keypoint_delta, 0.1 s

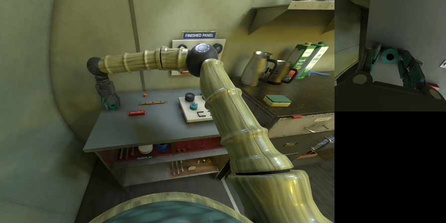R -338 413 551, 0 100 0, 99 0 14, 56. Base. Head -8 40. Camera 437, 0 64 76, 100 0 0

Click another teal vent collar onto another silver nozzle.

R500500500524501504476501497 B500500500
